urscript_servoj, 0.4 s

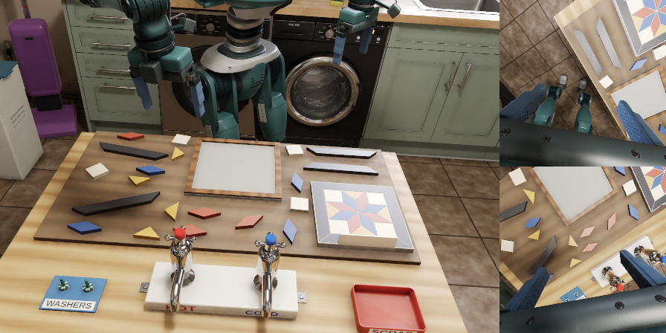R joints 46 93 -37 84 -79 97 -121, 360 -566 1119, 5 16 -99, 91 40 11, 110. L joints 98 10 -89 92 98 -92 82, 415 -31 1110, 0 0 -100, 0 -100 0, 110. Torso joints 488. Base. Camera 981 -984 1546, -54 57 -61, 69 72 5
servoj([0.8000, 1.6188, -0.6468, 1.4612, -1.3816, 1.6974, -2.1080]) # right
rq_move(0) # right
servoj([1.7092, 0.1742, -1.5583, 1.6089, 1.7086, -1.6016, 1.4376]) # left
rq_move(0) # left
set_torso([0.488])
set_base([0.000, 0.000, 0.0000])

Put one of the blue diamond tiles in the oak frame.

servoj([0.8533, 1.6428, -0.8929, 1.1545, -1.4133, 1.5509, -1.9588]) # right
set_base([0.000, 0.000, -0.0001])
